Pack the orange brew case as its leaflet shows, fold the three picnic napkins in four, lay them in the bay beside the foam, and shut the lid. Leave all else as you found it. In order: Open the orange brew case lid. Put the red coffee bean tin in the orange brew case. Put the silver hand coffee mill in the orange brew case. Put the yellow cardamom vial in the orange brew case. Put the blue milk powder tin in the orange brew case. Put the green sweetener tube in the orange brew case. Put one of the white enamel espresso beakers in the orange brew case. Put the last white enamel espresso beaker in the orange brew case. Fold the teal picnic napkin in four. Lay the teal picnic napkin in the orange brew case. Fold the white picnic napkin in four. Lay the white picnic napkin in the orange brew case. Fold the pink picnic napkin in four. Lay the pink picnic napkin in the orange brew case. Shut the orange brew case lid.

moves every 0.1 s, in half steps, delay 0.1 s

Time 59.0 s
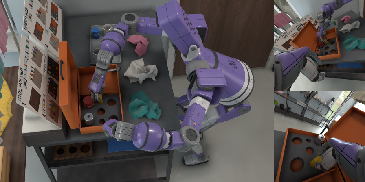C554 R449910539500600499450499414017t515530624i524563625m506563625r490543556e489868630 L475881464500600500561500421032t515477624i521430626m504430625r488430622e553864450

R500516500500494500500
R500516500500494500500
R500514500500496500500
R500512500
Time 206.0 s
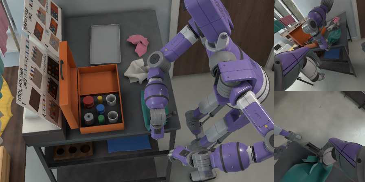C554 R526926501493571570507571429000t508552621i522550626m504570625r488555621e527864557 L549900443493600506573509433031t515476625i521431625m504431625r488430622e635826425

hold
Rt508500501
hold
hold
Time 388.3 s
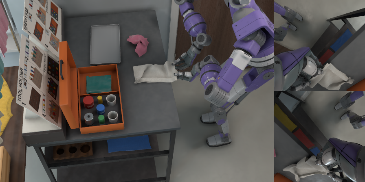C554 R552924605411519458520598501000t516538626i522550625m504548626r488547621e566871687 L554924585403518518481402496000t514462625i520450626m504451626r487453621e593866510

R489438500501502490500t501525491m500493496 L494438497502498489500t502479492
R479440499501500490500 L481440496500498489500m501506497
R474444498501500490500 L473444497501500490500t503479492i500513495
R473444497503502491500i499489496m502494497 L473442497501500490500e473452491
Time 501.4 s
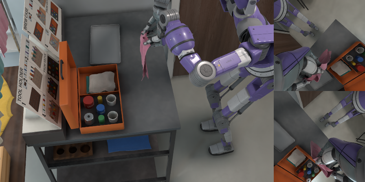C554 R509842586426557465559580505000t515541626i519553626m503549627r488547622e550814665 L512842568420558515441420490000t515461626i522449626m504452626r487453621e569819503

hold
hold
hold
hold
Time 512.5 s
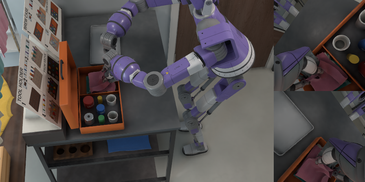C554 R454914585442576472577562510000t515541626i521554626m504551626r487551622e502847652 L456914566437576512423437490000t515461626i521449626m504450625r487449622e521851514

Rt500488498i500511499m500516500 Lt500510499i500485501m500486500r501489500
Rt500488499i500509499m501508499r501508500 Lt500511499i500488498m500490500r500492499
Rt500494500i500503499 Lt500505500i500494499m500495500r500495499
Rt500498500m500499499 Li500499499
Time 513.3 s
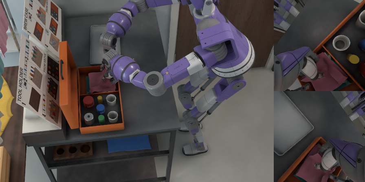C554 R454914585443577473578561510020t515529624i521565626m504564625r488565622e502847651 L456914566438577512422438490021t515471624i521436625m504436626r487435621e521851515

R527486503504500493500 L524486503497500492500
R538478506504500493500 L538476503498500493500
R544468506 L547470506500500494500
R550454505 L551454507501500499500
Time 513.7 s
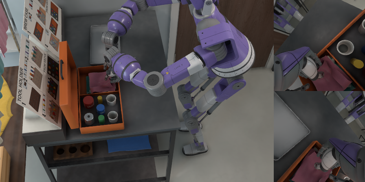C554 R461909586446580474581558512020t515529624i521565626m504564625r488565622e502845654 L463909567441580511419442491021t515471624i521436625m504436626r487435621e522849512

R554440507499500501500e501470540 L554440507500500503500e510474463
R555434508497500503500 L554432507
R554436507 L553436505500500503500
R534460505499500501500 L534460505
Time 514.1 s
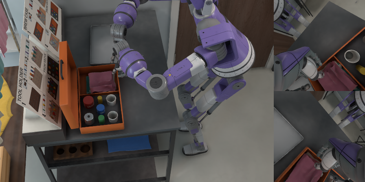C554 R472896588445579474580560511020t515529624i521565626m504564625r488565622e503840662 L475896568439579511420440491021t515471624i521436625m504436626r487435621e524844505

hold
R500500500
R500500500501500499500
R500500500
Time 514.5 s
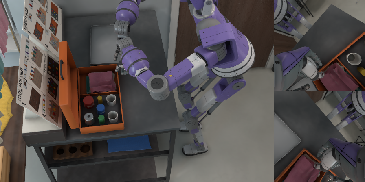C554 R474894588444579474579560511020t515529624i521565626m504564625r488565622e503839663 L476895569440579511420440490021t515471624i521436625m504436626r487435621e524844504

R500500500
R501500501 L500498500501498501500
R506498514 L497490494507488501500
R511496529 L495482487514478500500
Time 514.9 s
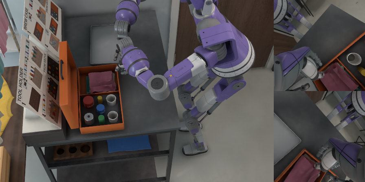C554 R474894589444579474579560511020t515529624i521565626m504564625r488565622e503839664 L476894568439578510421440487021t515471624i521436625m504436626r487435621e525844503

R514496538 L492476485518474501500
R515496539 L492476485518472501500
R515496536 L492476485518472501500
R514496538 L494476483518472501500
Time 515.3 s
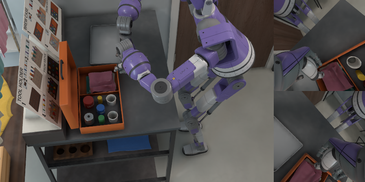C554 R477893597444579474579560511020t515529624i521565626m504564625r488565622e506838672 L474889565437577508426443464021t515471624i521436625m504436626r487435621e528844498

R514496538 L494476483520472502500
R515496539 L492476485518472501500
R517496538 L492478485518472501500
R515494536 L492478485518472501500
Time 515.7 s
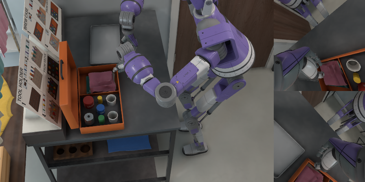C554 R480892604444579474579560511020t515529624i521565626m504564625r488565622e510838680 L473884562435575505436449443021t515471624i521436625m504436626r487435621e533844493

R514494538 L490478485518472501500
R514496538 L488476486518472501500
R514498538e522488535 L488478489518472501500
R515496539 L485476489520472499500
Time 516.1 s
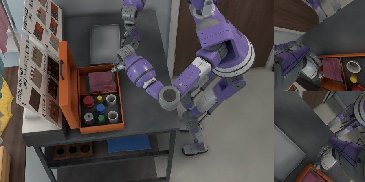C554 R483891612444579474579560511020t515529624i521565626m504564625r488565622e515836687 L471879559433575502450457425021t515471624i521436625m504436626r487435621e537845489

R515494539 L485478489520472499500e514494485
R514496535 L485478489518472501500
R509498522 L487478488518472501500
L487478488520472499500
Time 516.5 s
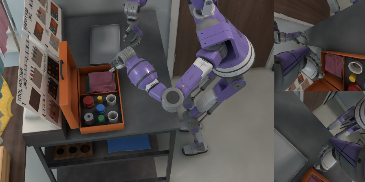C554 R486891619444579474579560511020t515529624i521565626m504564625r488565622e520835693 L468874556434575498467468411021t515471624i521436625m504436626r487435621e539844486

L487478488520472499500
L487478488518472501500
L485476489518472501500
L485476489518474501500
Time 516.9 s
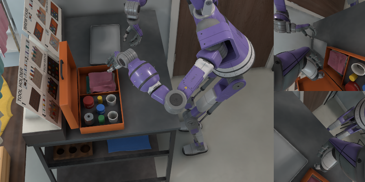C554 R486891619444579474579560511020t515529624i521565626m504564625r488565622e520835693 L465869554434575495486482403021t515471624i521436625m504436626r487435621e542844484

L487478488518474501500
L487478488520472499500
L487478488520472499500
L485478489518472501500
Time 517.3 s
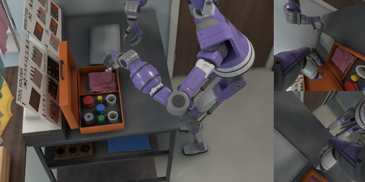C554 R486891619444579474579560511020t515529624i521565626m504564625r488565622e520835693 L462865551436576493505495400021t515471624i521436625m504436626r487435621e544845483

L483480492517474502500
L480482495519476504500
L479482496519476506500
L479484496519476506500
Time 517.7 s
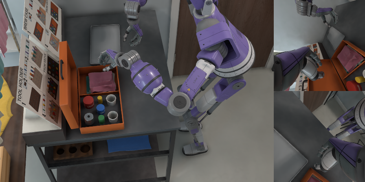C554 R486891619444579474579560511020t515529624i521565626m504564625r488565622e520835693 L458861550436576491523509403021t515471624i521436625m504436626r488435621e545846483

L480482498519476506500
L480484498517476505500
L479482499519476506500
L479482499519478506500
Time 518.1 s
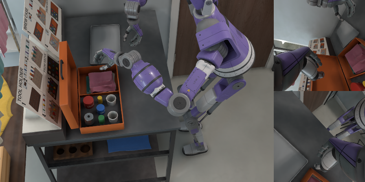C554 R486891619444579474579560511020t515529624i521565626m504564625r488565622e520835693 L454857549434575490539523411021t515471624i521436625m504436626r488435621e545849484

L480484498519478506500
L479482496517476508500
L480484498517476505500
L480482498517476505500
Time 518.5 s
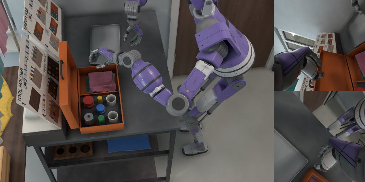C554 R486891619444579474579560511020t515529624i521565626m504564625r488565622e519835693 L450853548433573489552535422021t515471624i521436625m504436626r488435621e544852487

L480484498519476506500
L479484496519476506500
L477484498519476506500
L477484498517476505500e485516525
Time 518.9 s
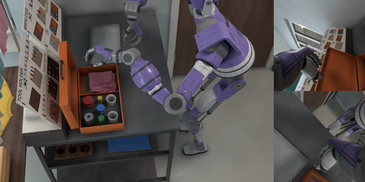C554 R486891619444579474579560511020t515529624i521565626m504564625r488565622e519835693 L445850548432572487562547438021t515471624i521436625m504436626r488435621e541857491

L479484499516476507500
L479482499519476506500
L470488500521478506500
L460490498523480508500
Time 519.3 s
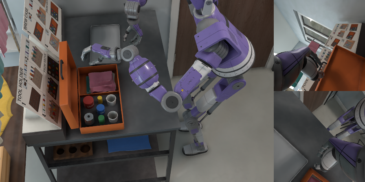C554 R486891619444579474579560511020t515529624i521565626m504564625r488565622e520834693 L440847547432571486569557456021t515471624i521436625m504436626r488435621e538861498

L458494499524480509500
L455494499524480509500
L455494499524480509500
L455492499524480509500
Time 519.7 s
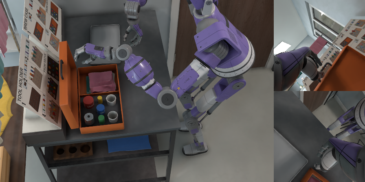C554 R486891619444579474579560511020t515529624i521565626m504564625r488565622e520834693 L431845547429570488570567477021t515471624i521436625m504436626r488435621e534865507

L456492500524478509500
L456492500524478509500
L456494500524480509500
L458494499524482509500
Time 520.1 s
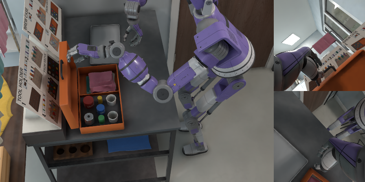C554 R486891619444579474579560511020t515529624i521565626m504564625r488565622e520834693 L421844547427568490568573500021t515471624i521436625m504436626r488435621e529868519

L475496501514488505500
L492498500
hold
hold
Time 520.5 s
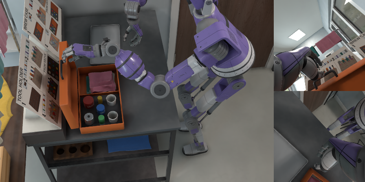C554 R486891619444579474579560511020t515529624i521565626m504564625r488565622e520834693 L418843547426567490566575509021t515471624i521436625m504436626r488435621e527868523

L487514499500500497500
L474526498500500494500
L467534497503500491500e487484502
L469530495501500493500e486478495
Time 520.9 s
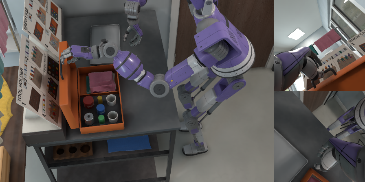C554 R486891619444579474580560511020t515529624i521565626m504564625r488565622e520835693 L414848547428569491569572509021t515471624i521436625m504436626r488435621e526866524

L477522495500500494500e488480492
L484514499e493486493
L487512499e496492496
L489512498
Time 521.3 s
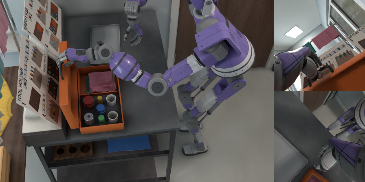C554 R486891619444579474579560511020t515529624i521565626m504564625r488565622e519835693 L410852546430571491570570509021t515471624i521436625m504436626r488435621e524863523

L490510499
L490510499
L494506500
hold
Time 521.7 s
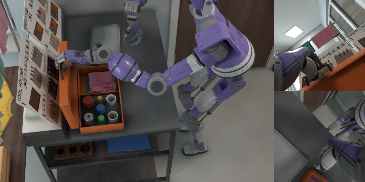C554 R486891619444579474579560511020t515529624i521565626m504564625r488565622e519835693 L408853546430571491570570509021t515471624i521436625m504436626r488435621e524863524

hold
Lt500497500i500503500m500503500r500502500
Lt500495500i500505500m500506500r500505500
Li500505500
Lt500496500i500505500m500506500r500505500
